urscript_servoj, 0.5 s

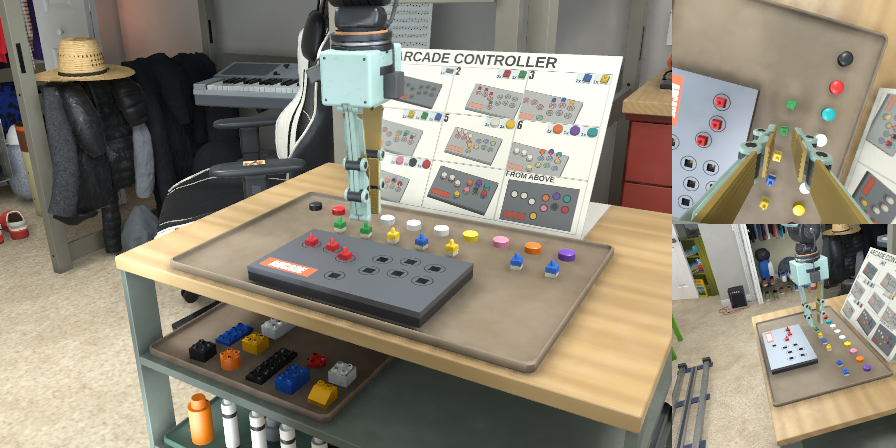R joints -16 57 86 0 38 -81, 888 238 64, 0 0 -100, 99 11 0, 27. Torso joints 150. Camera 35 -286 418, 77 53 -36, 55 -83 -4
servoj([-0.2710, 0.9905, 1.4943, -0.0026, 0.6582, -1.4105])
rq_move(216)
set_torso([0.150])

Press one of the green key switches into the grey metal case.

servoj([-0.2713, 1.0191, 1.4897, -0.0022, 0.6337, -1.4105])
